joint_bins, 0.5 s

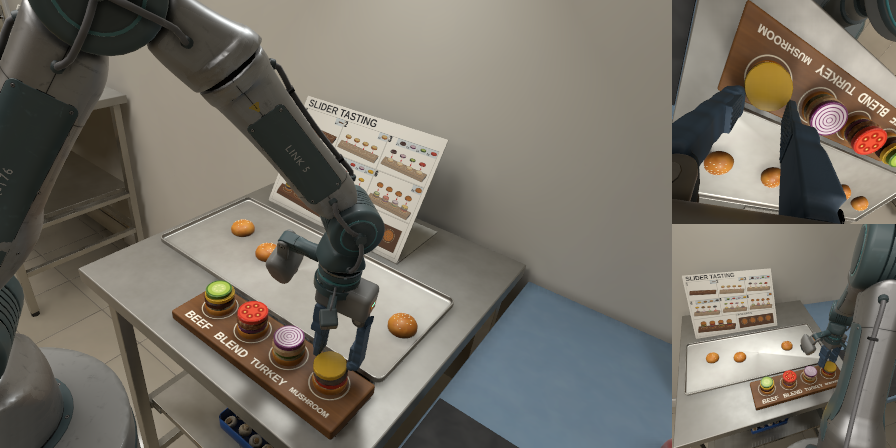R joints 65 26 117 6 41 -49, 234 -403 73, 3 10 -99, 36 93 11, 47. Torso joints 205. Base. Camera -321 -434 648, 85 4 -52, 8 -99 6

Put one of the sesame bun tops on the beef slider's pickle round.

127 128 129 129 127 128 169 128 128 128 128
